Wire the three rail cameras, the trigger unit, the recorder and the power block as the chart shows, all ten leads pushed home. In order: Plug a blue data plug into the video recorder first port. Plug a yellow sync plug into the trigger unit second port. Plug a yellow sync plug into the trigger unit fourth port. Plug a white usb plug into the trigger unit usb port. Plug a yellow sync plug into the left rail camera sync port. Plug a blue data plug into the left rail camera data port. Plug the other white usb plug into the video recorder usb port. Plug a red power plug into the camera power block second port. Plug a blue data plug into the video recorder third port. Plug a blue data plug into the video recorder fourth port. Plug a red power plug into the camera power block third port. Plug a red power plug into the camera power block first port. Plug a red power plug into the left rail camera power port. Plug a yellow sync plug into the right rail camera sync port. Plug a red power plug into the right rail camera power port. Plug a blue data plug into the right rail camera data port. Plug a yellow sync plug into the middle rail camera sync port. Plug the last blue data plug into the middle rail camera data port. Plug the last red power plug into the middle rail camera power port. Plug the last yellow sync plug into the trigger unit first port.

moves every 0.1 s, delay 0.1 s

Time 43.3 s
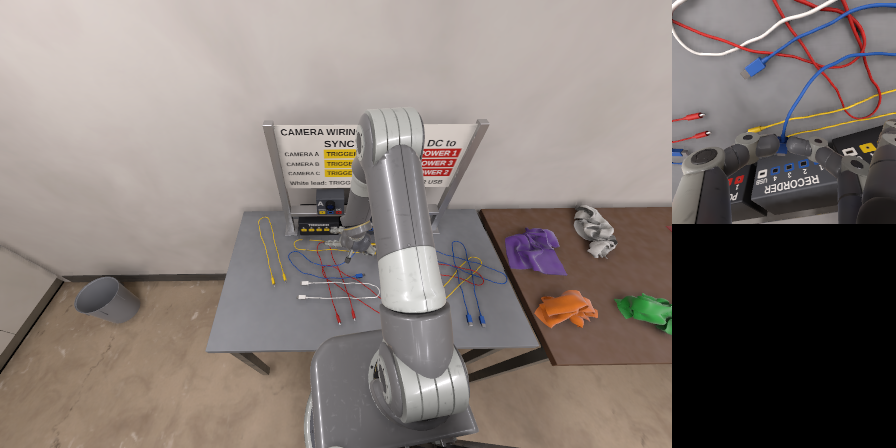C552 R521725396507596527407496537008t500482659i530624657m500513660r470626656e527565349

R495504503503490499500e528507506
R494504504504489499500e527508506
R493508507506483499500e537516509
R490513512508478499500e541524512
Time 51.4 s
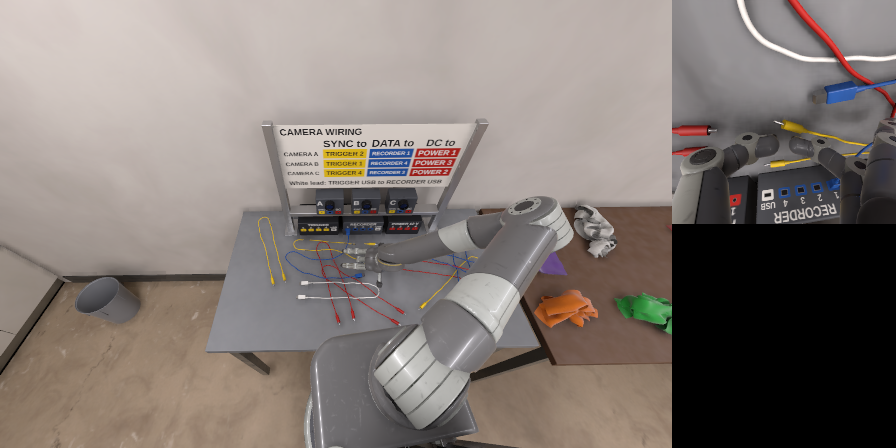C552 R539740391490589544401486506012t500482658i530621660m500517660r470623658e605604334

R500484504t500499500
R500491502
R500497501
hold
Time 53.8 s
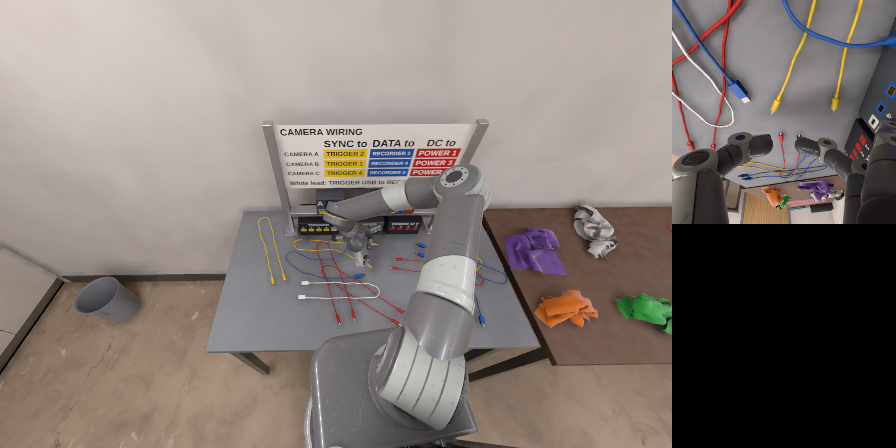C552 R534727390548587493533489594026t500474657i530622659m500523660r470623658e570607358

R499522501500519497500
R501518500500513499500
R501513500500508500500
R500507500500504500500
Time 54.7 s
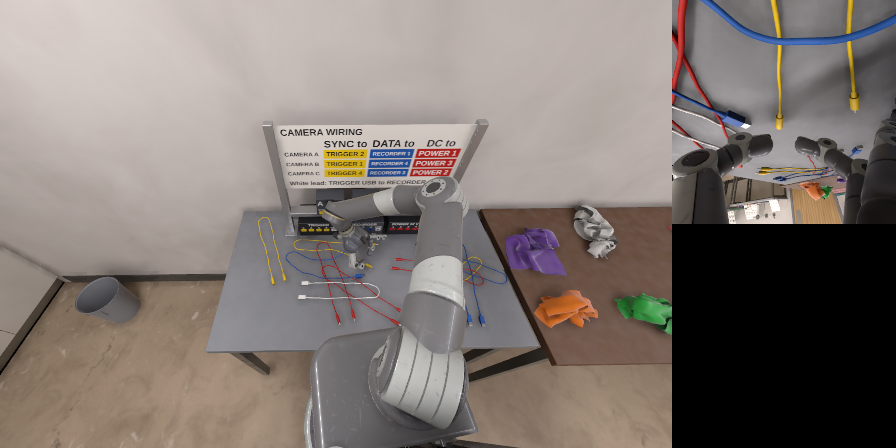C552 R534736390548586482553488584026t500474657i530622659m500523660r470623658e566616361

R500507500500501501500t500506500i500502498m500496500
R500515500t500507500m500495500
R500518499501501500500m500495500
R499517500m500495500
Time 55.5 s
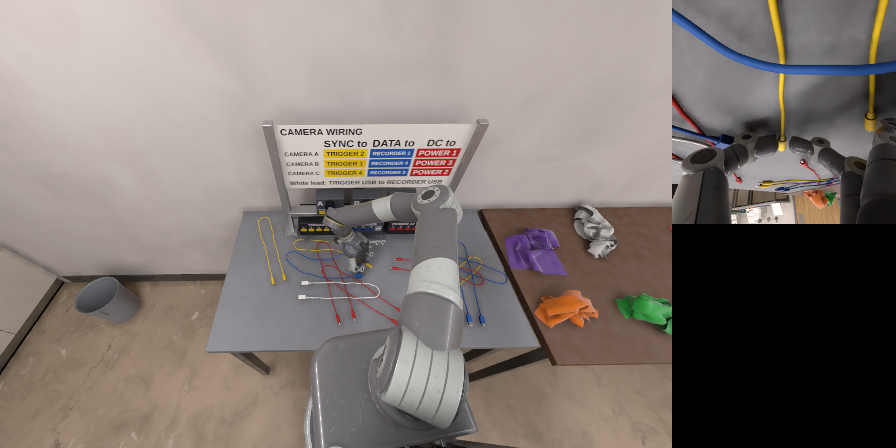C552 R534745390547586481555488583010t500482658i530621660m500515660r470623658e565623361

Rt500504500m500495500
Rt500504500m500495500
Rt500502498m500495497r500501499
Rt500508494i500499500m500484489r500498502
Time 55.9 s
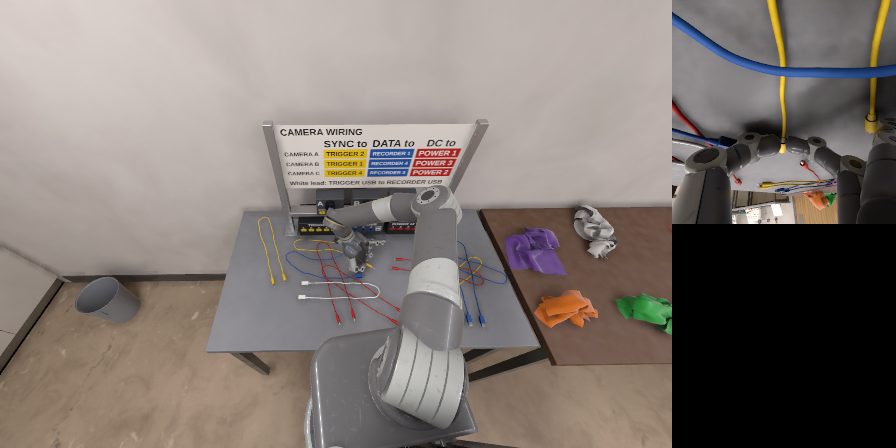C552 R534745390547586482555488583004t500484658i530621660m500512661r470623658e565624361

Rt500513491i500496504m500477483r500494505
Rt500510493i500491507m500482488r500490508
Rt500510494i500491507m500483490r500490508
Rt500509495i500492506m500485491r500492505
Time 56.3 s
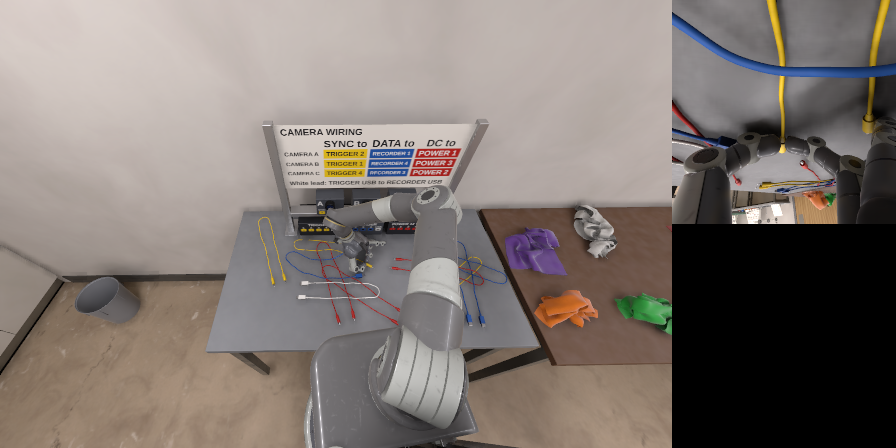C552 R534745390547586482555488583004t500484658i530616665m500511660r470614666e565624361

Rt500511494i500493505m500482489r500496503
Rt500513492m500479486
Rt500514491i500509493m500478485r500511492
Ri500515487r500509493
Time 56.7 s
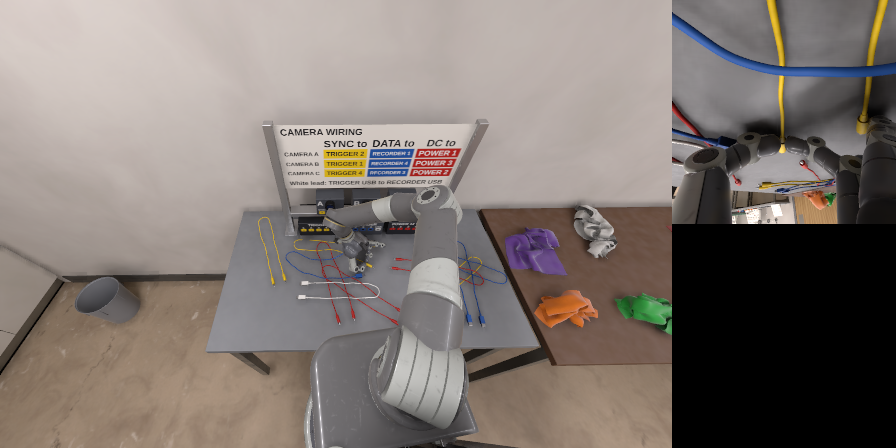C552 R534745390547586482555487583004t500484658i530613667m500511660r470609669e565623361

Ri500515486r500507494
Ri500507493r500507494
Ri500499501r500510492
Ri500494506
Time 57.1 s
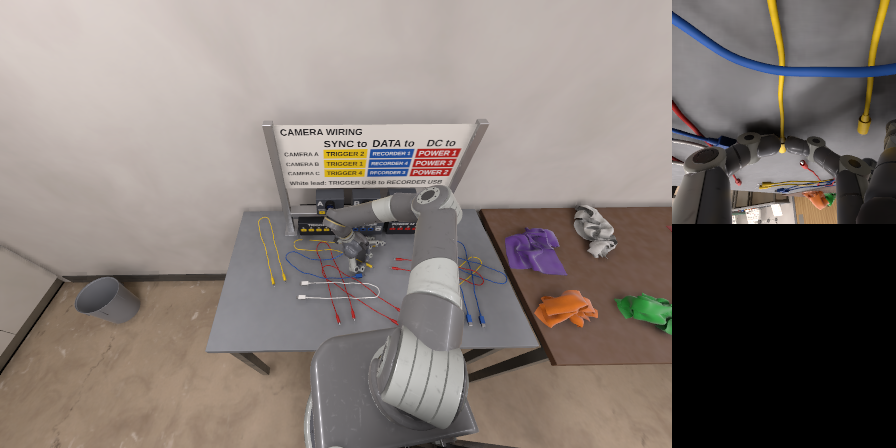C552 R534745390547586482555488583004t500484658i530626655m500511660r470619662e565624361

hold
hold
hold
hold
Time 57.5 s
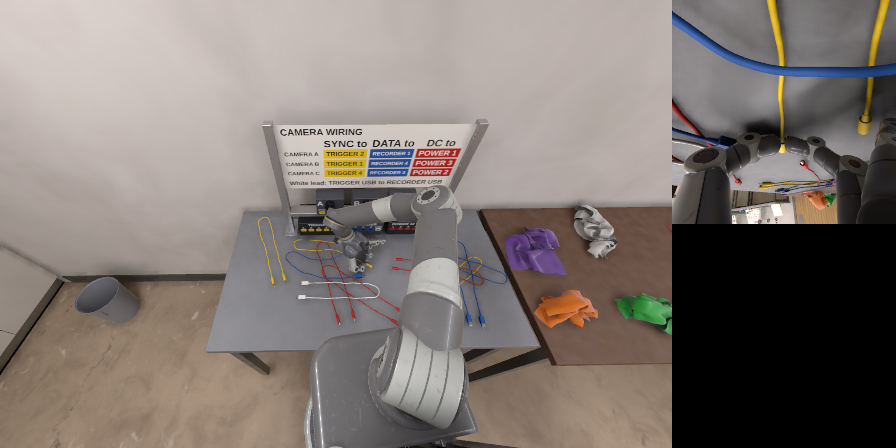C552 R534745390547586482555488583004t500484658i530621661m500511660r470625656e565624361

R500491499500497500500
R499481499500492500500
R497468500500486500500e502471499
R492461500500480500500e500463498
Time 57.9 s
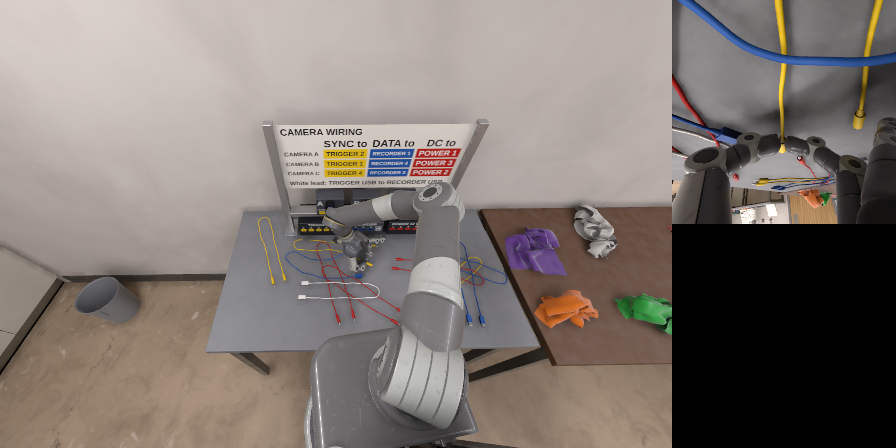C552 R533740390548586486547488587004t500484659i530620661m500511660r470625656e566616361

R485465502499475500500e494466499
R477476502499471500500e487474501
R471490503499470500500e482483503
R468498503499471500500e477491505
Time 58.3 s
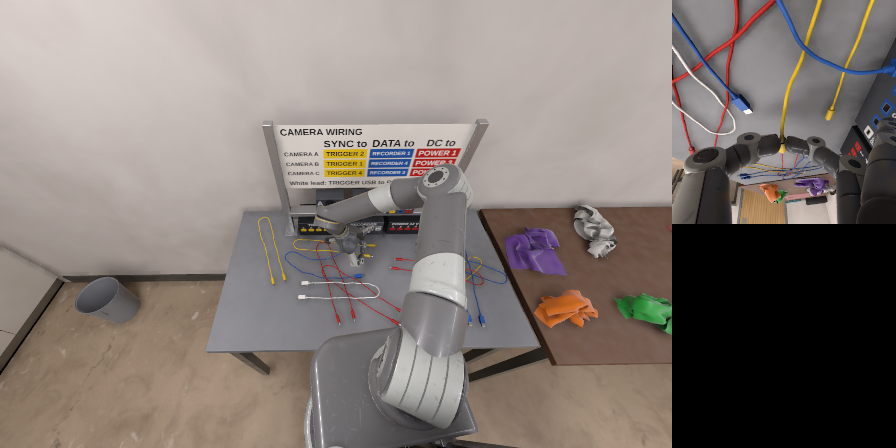C552 R525726391550587506509489599004t500484659i530620661m500511660r470625656e562604361

R467502504500471500500e480493504
R467503504500470500500e482494503
R467503504499470500500e482496503
R467502504499470500500e486495502
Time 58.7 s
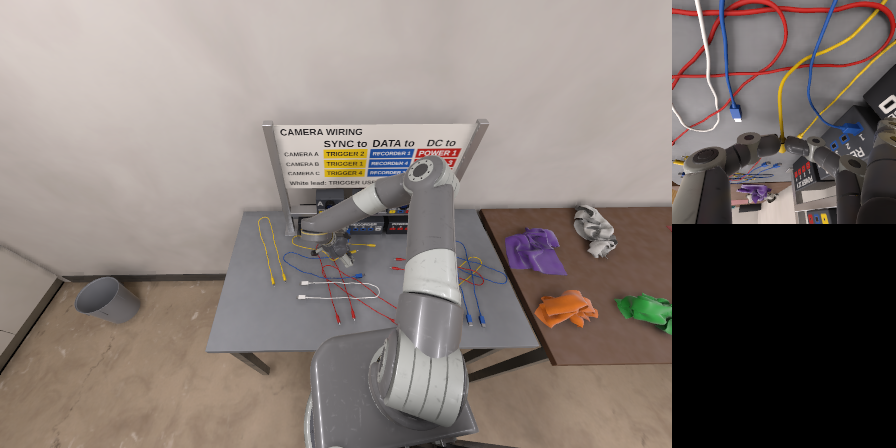C552 R510727393542587527463490592004t500484659i530620661m500511660r470625656e552601363

R467502504500471501500
R468503504500471501500
R468503504499470500500
R468502505499470500500e495498500
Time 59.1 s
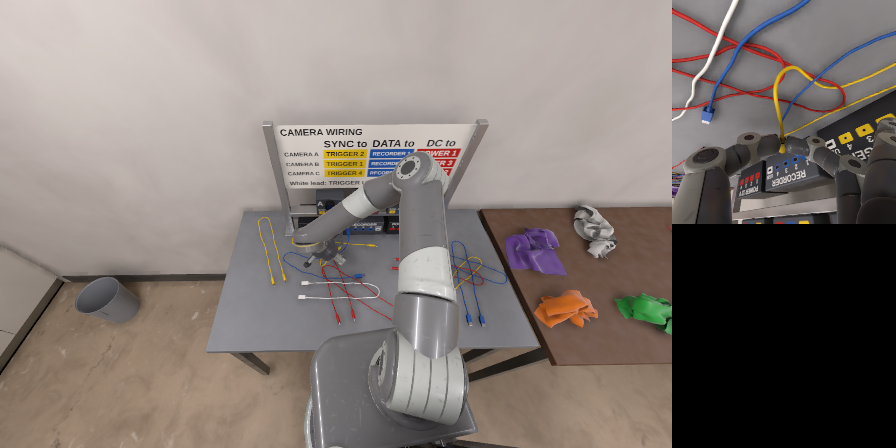C552 R495729396526587542426491566004t500484659i530620661m500511660r470625656e547599363

R467502505499470501500
R469503505500471501500
R470505510500472501500
R472507515499475500500
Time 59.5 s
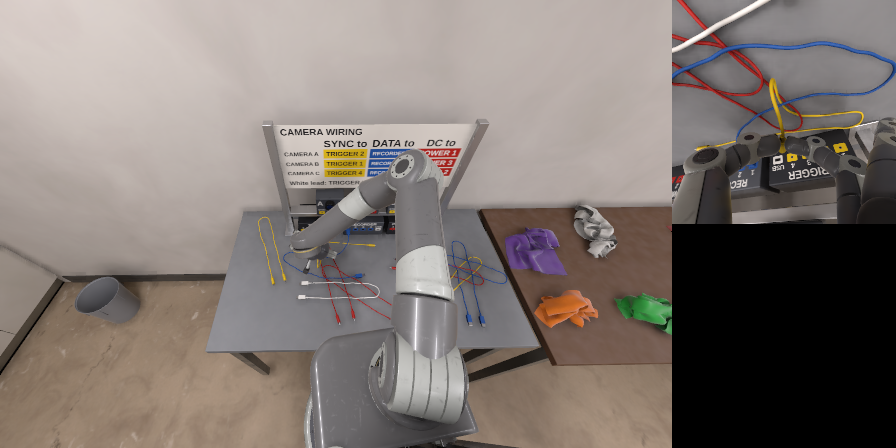C552 R480730398506587548404492526004t500484659i530620661m500511660r470625656e545598363

R480510521500482500500
R488511525500489501500e502515503
R495510522
R499508516500499501500
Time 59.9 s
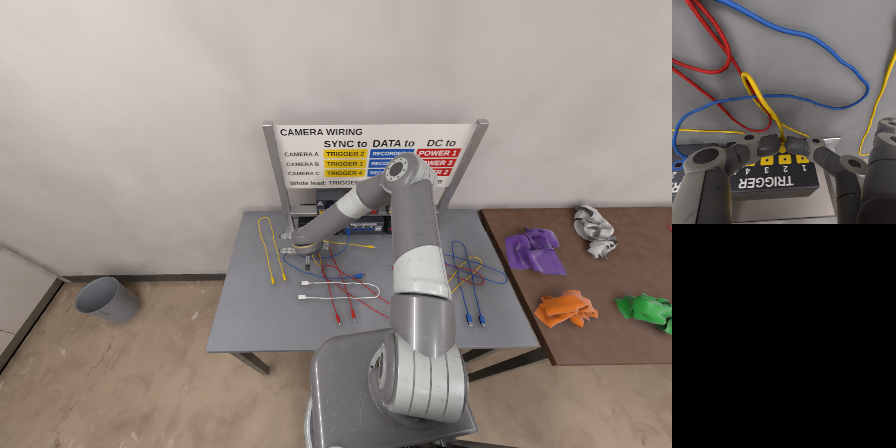C552 R472735408494588548400492502004t500484659i530620661m500511660r470625656e544604364

hold
hold
R501499501
hold
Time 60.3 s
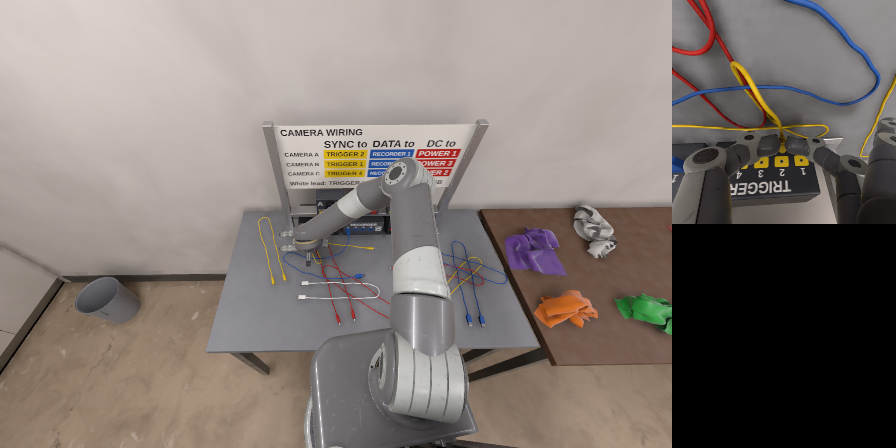C552 R472736411494588548400492502004t500484659i530620661m500511660r470625656e544605365

hold
hold
hold
R500500505
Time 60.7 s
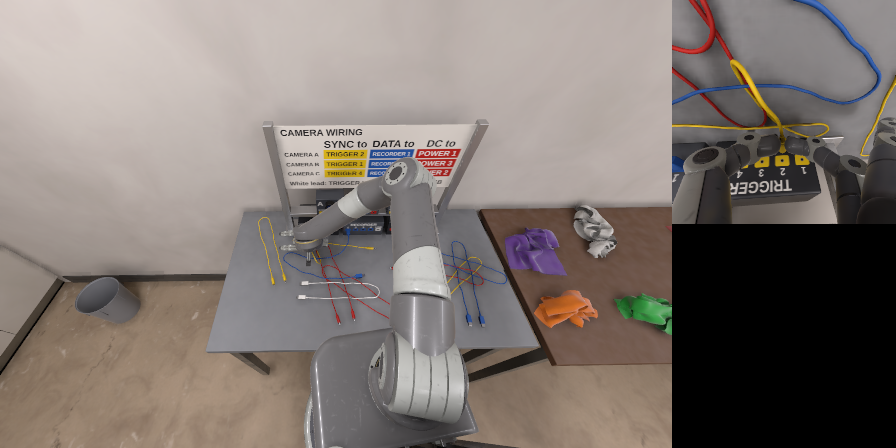C552 R472736411494588548400492502004t500484659i530620661m500511660r470625656e544605365

R500500511501501501500
R500500513
R500500513501501500500
R500500511
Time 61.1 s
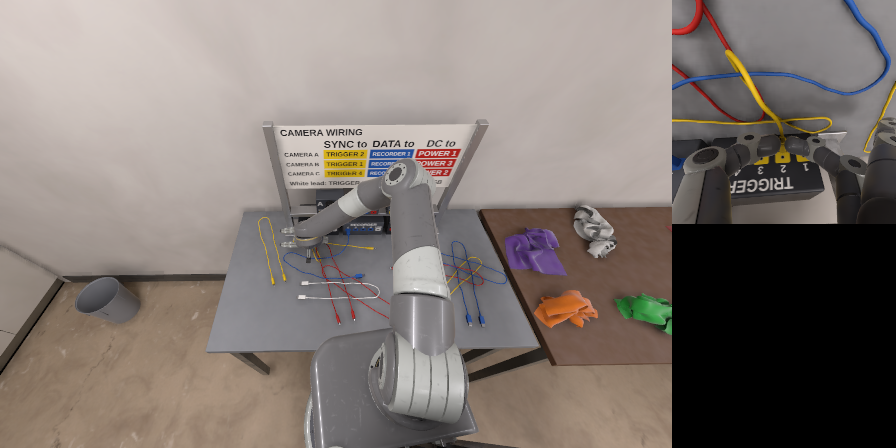C552 R472736416494587549400491503004t500484659i530620661m500511660r470625656e543606365

R500500508
R500499507
R500500506
R500500504
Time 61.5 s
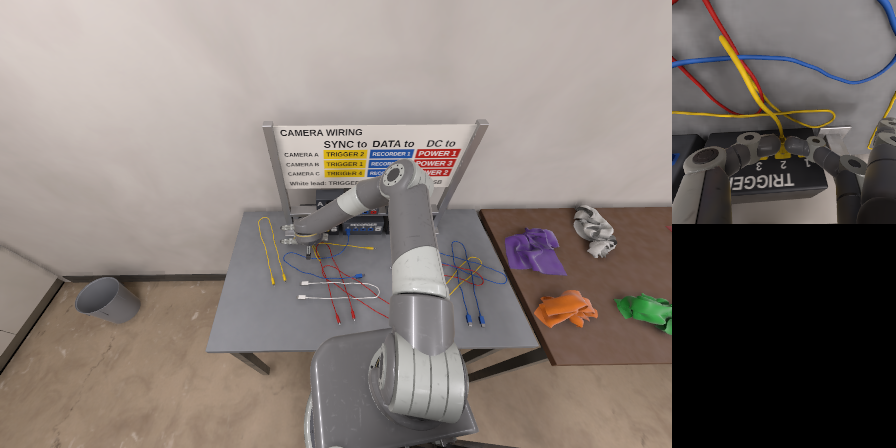C552 R472736419494587549400491503004t500484659i530620661m500511660r470625656e543606365

R500500503501500500500
hold
hold
R500500504
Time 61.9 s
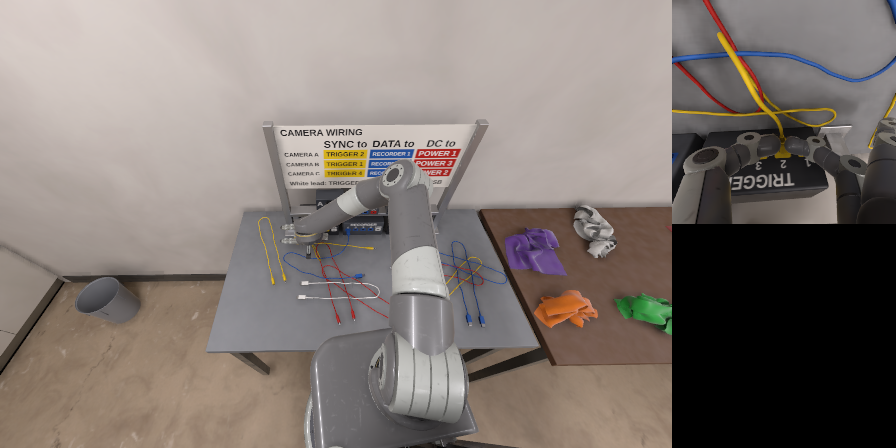C552 R472736420494587550400491503004t500484659i530620661m500511660r470625656e542606365

R500500506
R500500507
R500499509
R501499510
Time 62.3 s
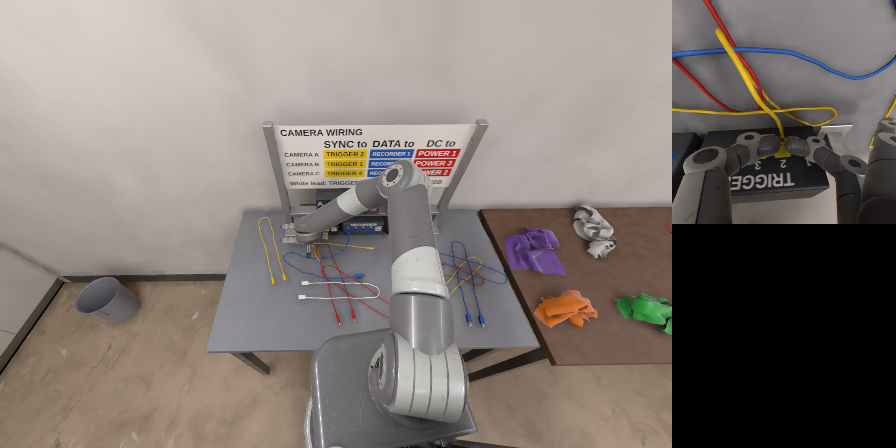C552 R472736421494587549400491503004t500484659i530620661m500511660r470625656e542607365

R501500511
hold
hold
hold
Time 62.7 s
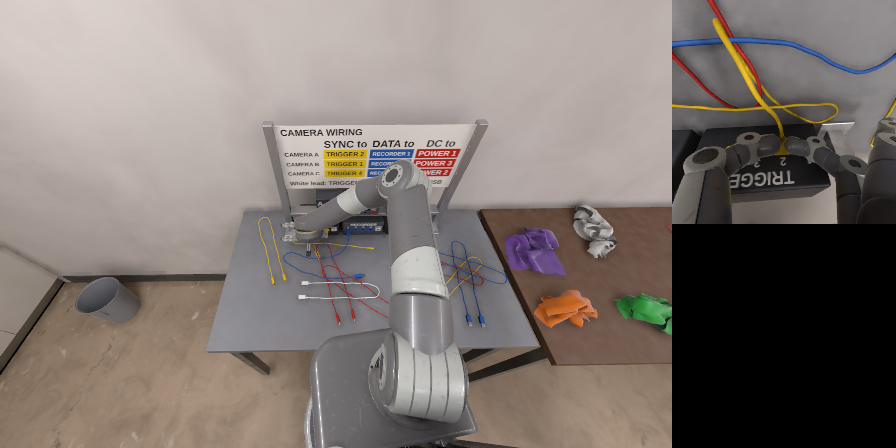C552 R472736423494587550400491503004t500484659i530620661m500511660r470625656e542607365

hold
hold
R501500502t500510494i500502498m500484491
R501500500t500503499i500501500m500495498r500501500
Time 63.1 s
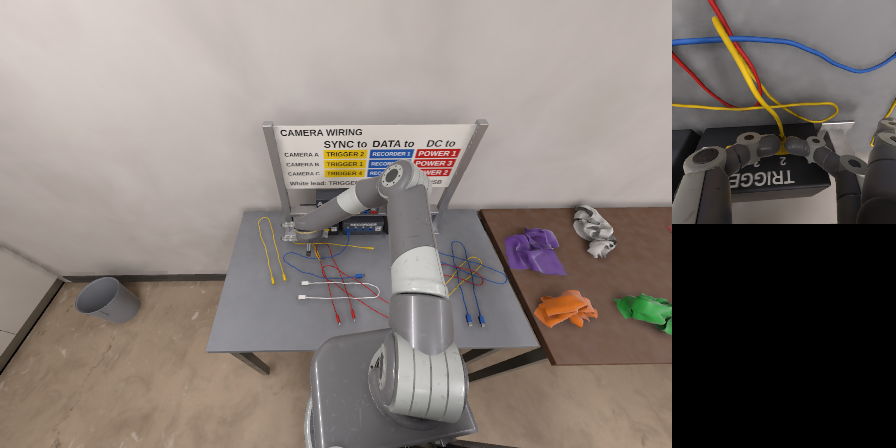C552 R472736423494587550400491503004t500484659i530620661m500511660r470625656e542607365

Rt500499500m500501500
R501500498t500497500i500499501m500502500
R501497491t500496500m500504500
R501492481t500495500m500506500e506492498
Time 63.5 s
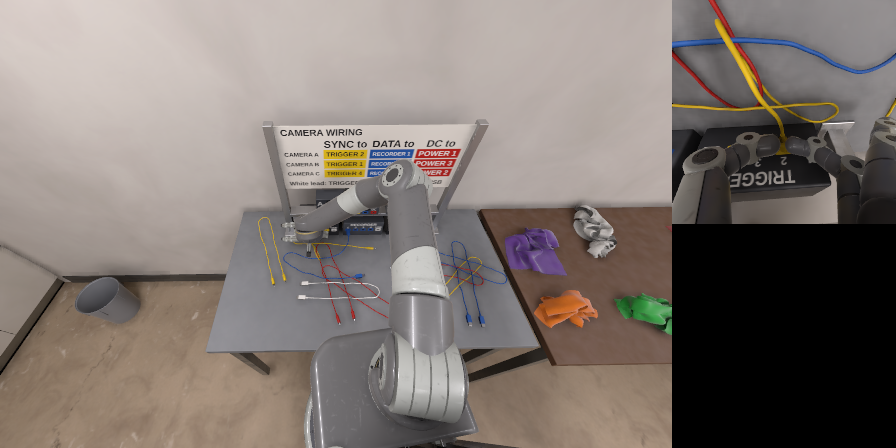C552 R472736421494586550400491503008t500482659i530619662m500512660r470626656e542606365

R501483470500501500500t500491500i500504497m500511500r500499501e509483496
R500476462500503500500t500493499i500504496
R494476462500512500500t500496499
R487481467499522500500i500504496
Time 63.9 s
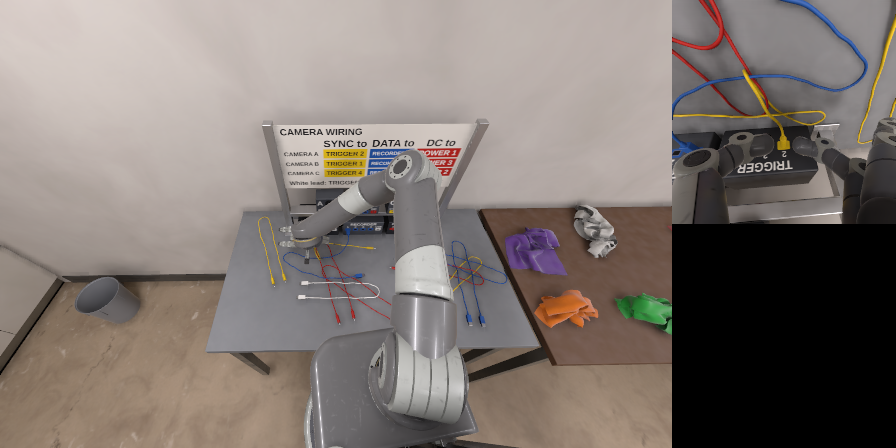C552 R471726406497586551401490512025t500474658i530620661m500522660r470625657e542597363

R482488475499528500500
R481492483500531499500e460508502
R481494486500532499500e459512501
R481495487500532500500e460512499
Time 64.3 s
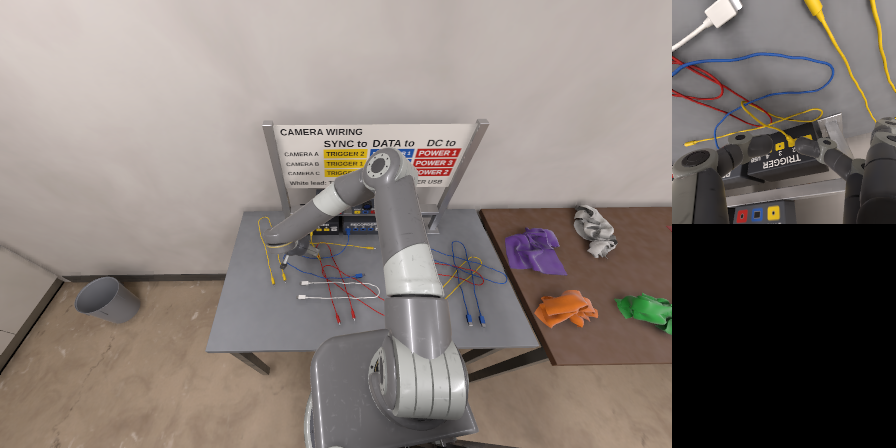C552 R464722397519587546416490554026t500474658i530620661m500523660r470625657e527599363

R480494487500532500500e461512497
R481494487500532499500e463513496
R481494487500531499500
R482495488500531500500
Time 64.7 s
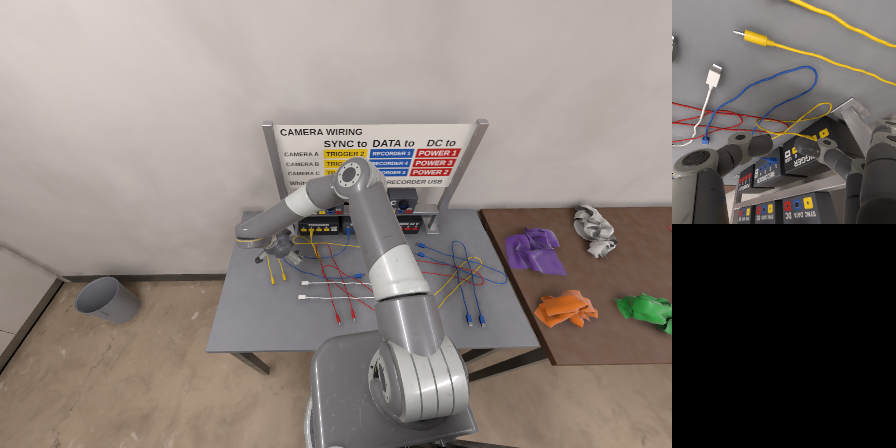C552 R456719391539586532452490587026t500474658i530620661m500523660r470625657e511604362

R483495488500531500500
R483494488500531500500e475516494
R482494489500530500500e479516494
R483494489500530500500e480515494
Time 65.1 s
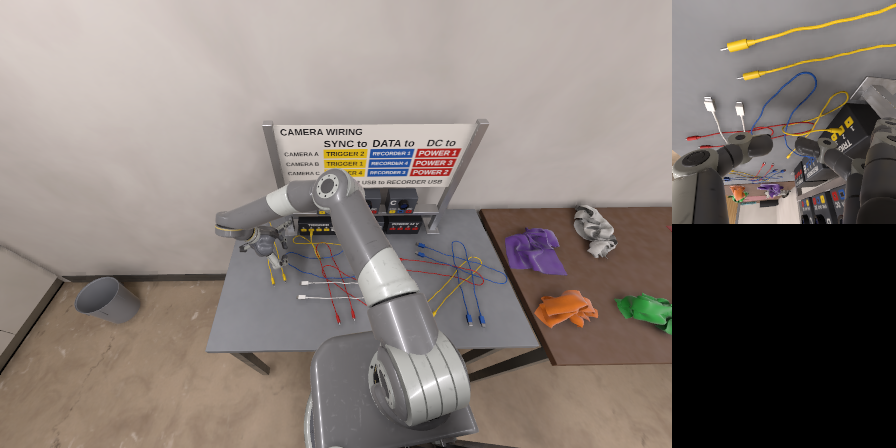C552 R449716385549587510498490599026t500474658i530620661m500523660r470625657e500611359

R484494489501531499500e480514493
R484495488501531499500e483516494
R484494488500531500500
R485496489500531500500
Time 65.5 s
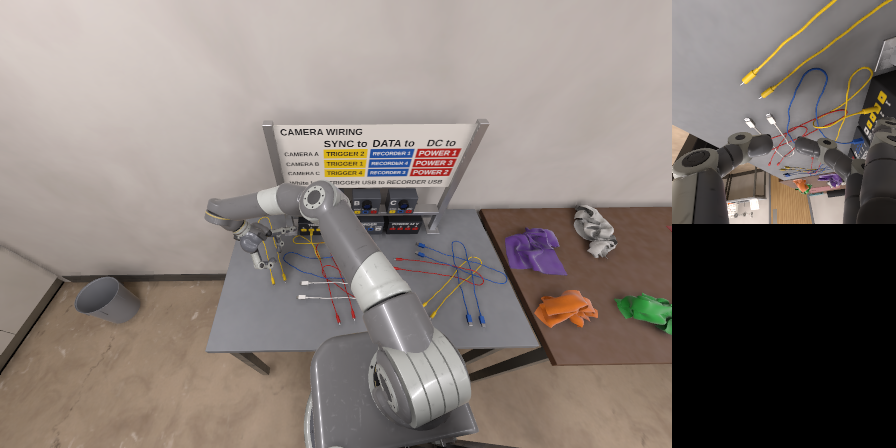C552 R441714379549586486546489588026t500474658i530620661m500523660r470625657e493617357

R485501490500530500500
R487509490500530500500
R490523492500529500500
R494534495500527500500e506535500
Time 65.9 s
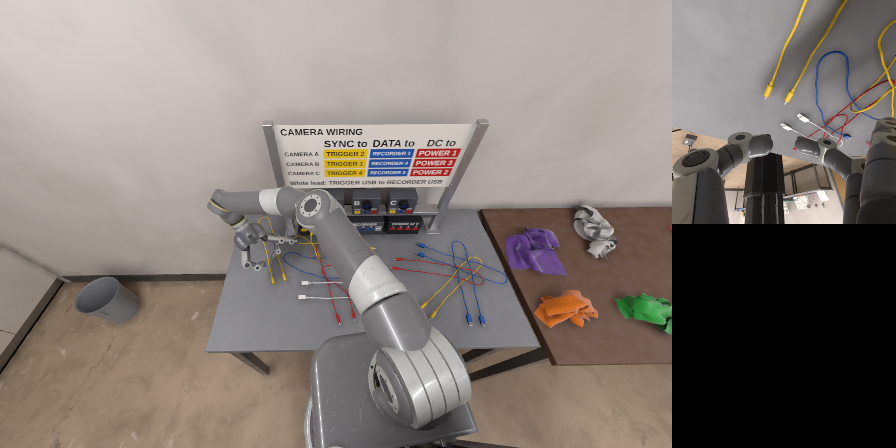C552 R435718375538586466581488558026t500474658i530620661m500523660r470625657e491625356

R497538497500520500500e506533498
R499535499500514501500e504527498
R499526500500509501500e502520497
R500518501501505501500
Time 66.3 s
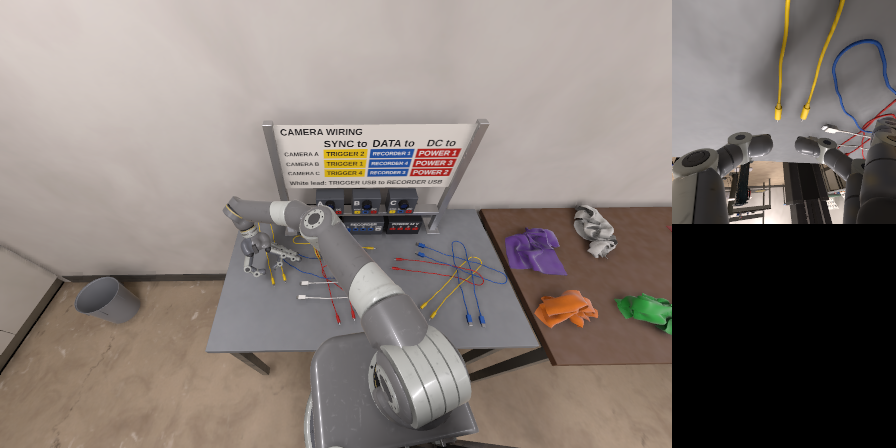C552 R434733374528586457592488537026t500474658i530620661m500523660r470625657e492638354

R501509500
R501503501
R500500501500500500500
hold
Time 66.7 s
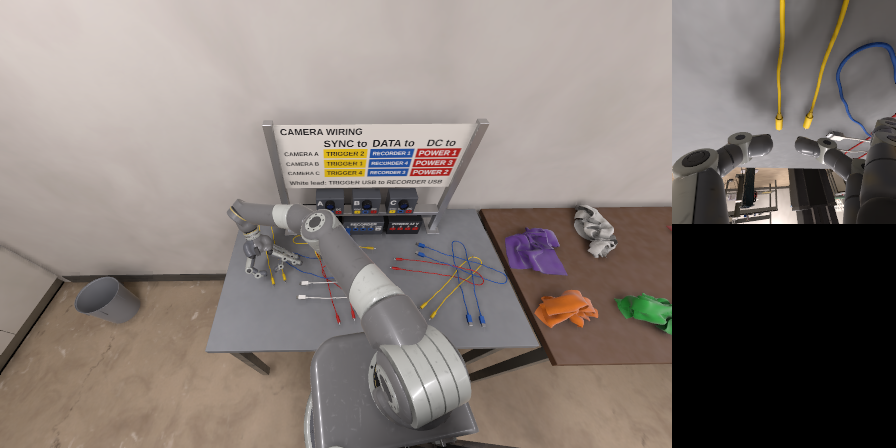C552 R434735374527586457593488535026t500474658i530620661m500523660r470625657e492639354

hold
hold
hold
hold
R500508499t500506500m500495500
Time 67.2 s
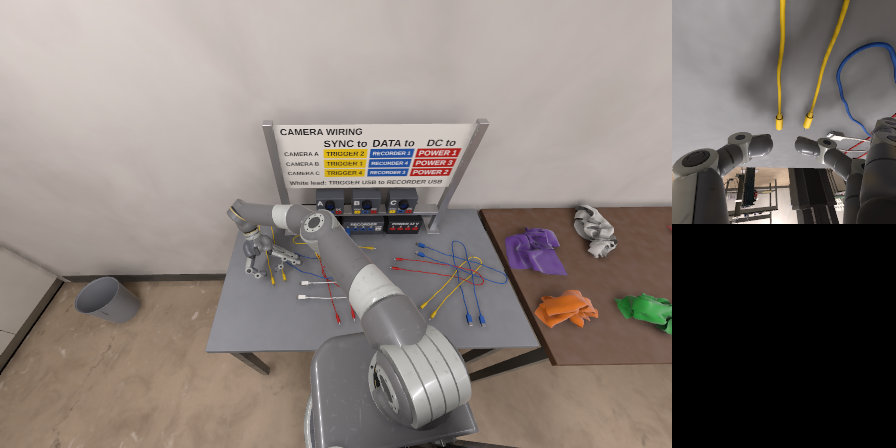C552 R434735374527586457593488535026t500474658i530620661m500523660r470625657e492639354

R500515498
R500518497m500495500
R499517499t500504500m500495500
R500514499m500495500
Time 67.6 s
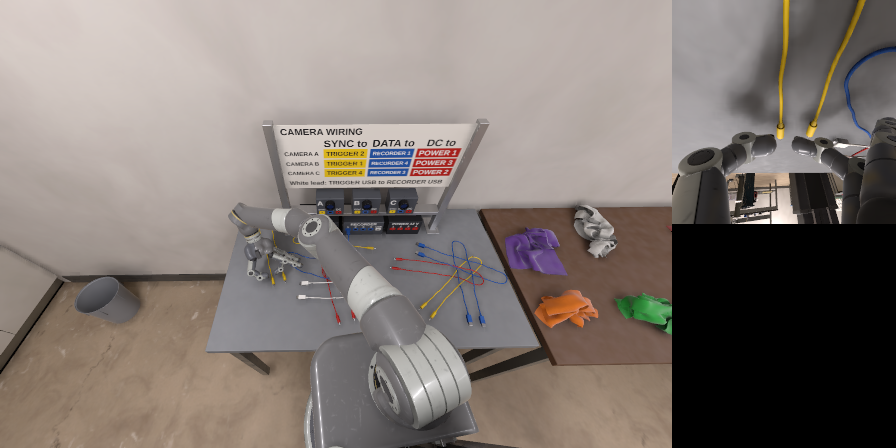C552 R434742373528586456593488535016t500480658i530620661m500519660r470625657e489644351

R500510500t500503500m500495500
R500505500t500503500m500495500
Rt500504500m500495500
Rm500495500
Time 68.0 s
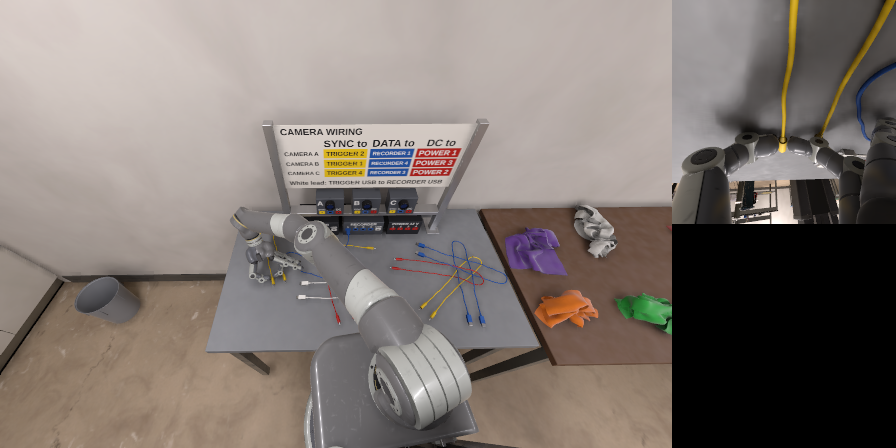C552 R434745373527586457593488535007t500483658i530620661m500513660r470625657e488646350

Rt500504500m500495500
Rt500502498i500504496m500494496
Rt500509494i500501499m500483489r500496503
Rt500516489i500498502m500474480r500493506
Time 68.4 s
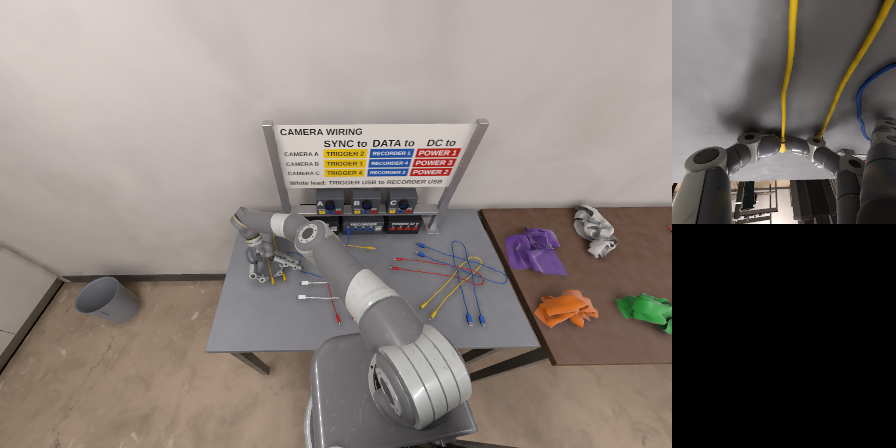C552 R434745373527586457593488535004t500484658i530620662m500511661r470625657e488646350

Rt500518488i500495504m500472478r500492507
Rt500519488i500494505m500470478r500492506
Rt500519487i500493505r500492506
R500501500i500507494r500508493
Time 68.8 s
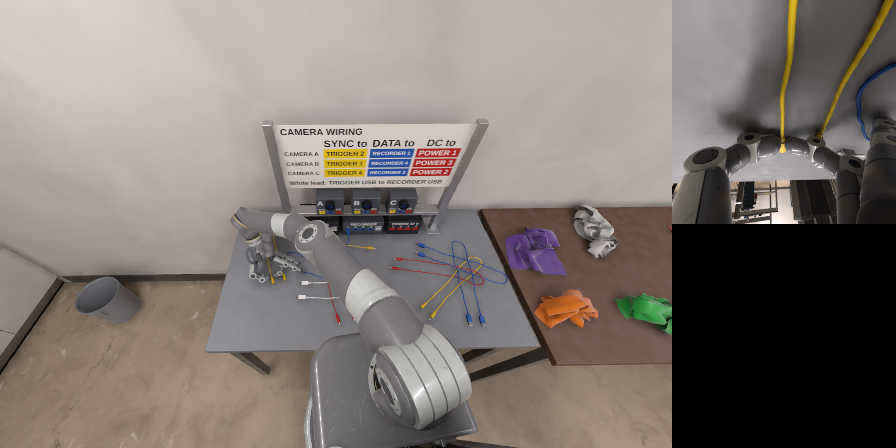C552 R434745373527586457593488535004t500484658i530616665m500511661r470615665e488646350

Ri500512489r500513489
Ri500512490
Ri500511490
Ri500506494
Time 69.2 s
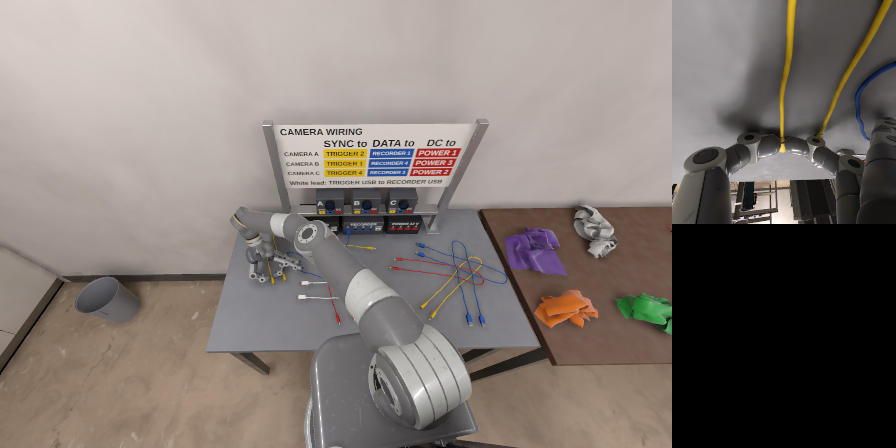C552 R434745373527586457593488535004t500484659i530622660m500511661r470625656e488646350

Ri500502498
hold
hold
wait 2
R500492499500497500500
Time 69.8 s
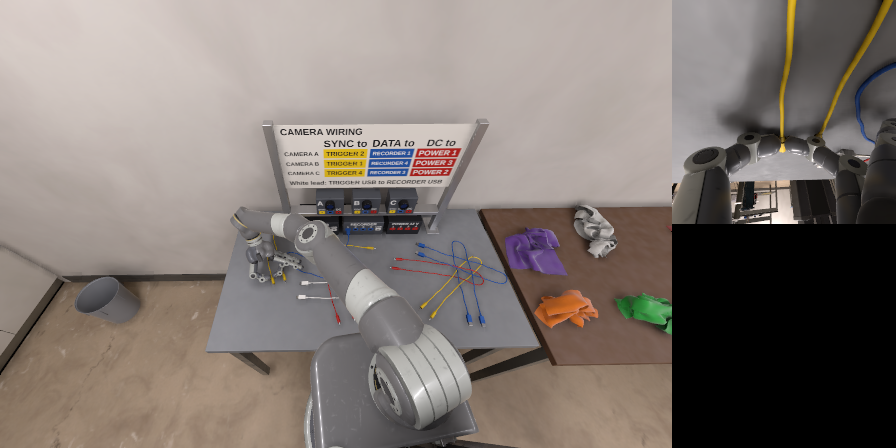C552 R434745373527586457593488535004t500484659i530623658m500511661r470626655e488646350

R500481499500493500500
R502466501500486501500e507474510
R505458502499479502500e509467511
R510463505498474504500e510469512
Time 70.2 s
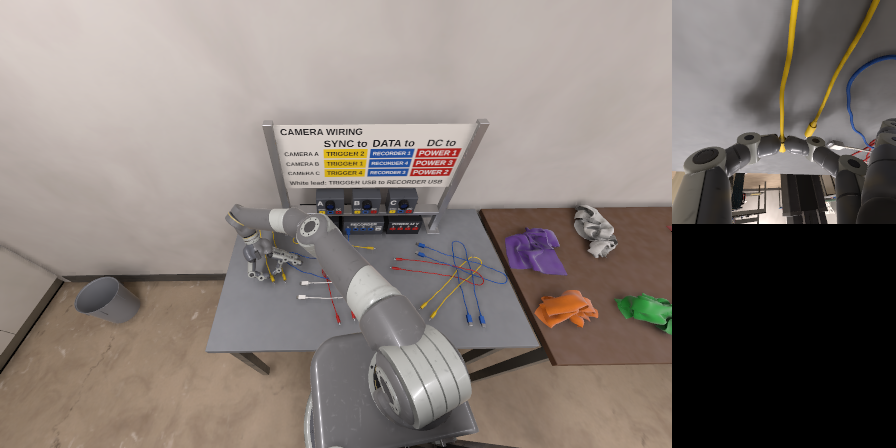C552 R435735374533587462586489550004t500484659i530623658m500511661r470626655e492635355

R516474506496471505500e514475511
R520484509494471506500
R522491510493471506500
R523496510492472506500
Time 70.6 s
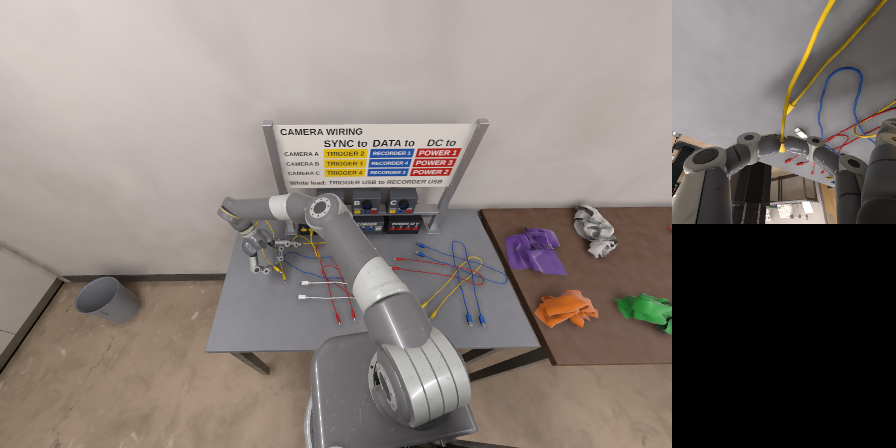C552 R442724377539588473557500582004t500484659i530623658m500511661r470626655e499625359

R522497511491472505500
R523497511492472503500e512489506
R522498510493471502500e513489504
R523499511495470501500
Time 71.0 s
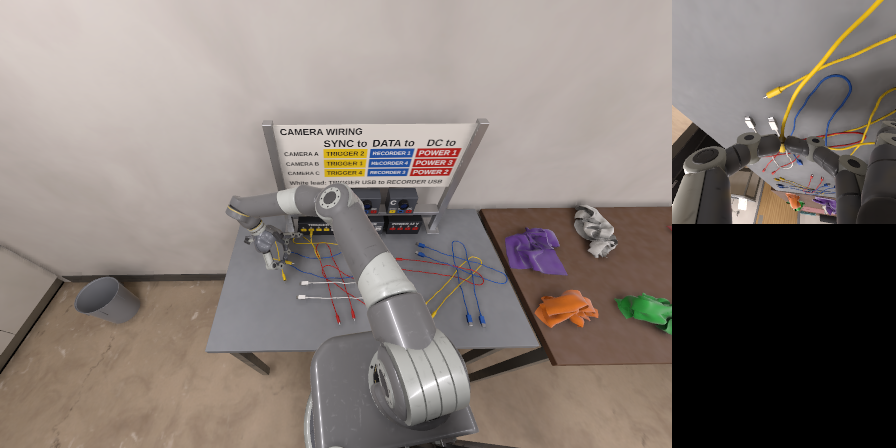C552 R452722382544588480515514598004t500484659i530623658m500511661r470626655e506619362

R523500511498470500500
R524501510500470500500e519483504
R524501509502470501500e525482505
R525502509505471502500e529481505
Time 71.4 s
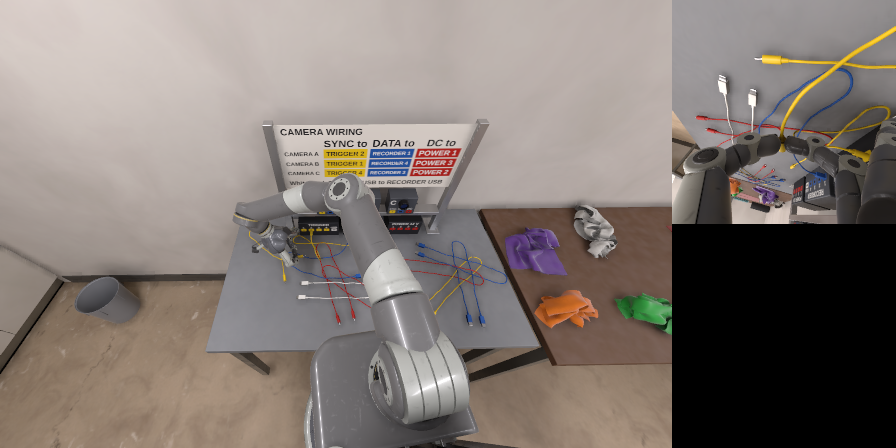C552 R463723387548588500469517593004t500484659i530623658m500511661r470626655e514612364

R524503510507471503500e533481504
R524505509508472505500
R524505509509472507500
R525505509509473509500
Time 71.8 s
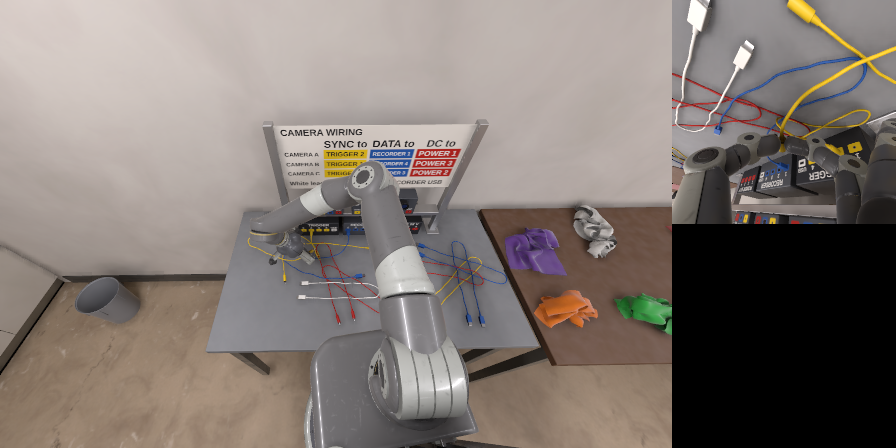C552 R473726392535589529430504571004t500484659i530623658m500511661r470626655e530604365

R525506508509473511500e556489496
R525507509508473512500e564496493
R524507510506474513500e568501489
R523508514505475513500e570508484
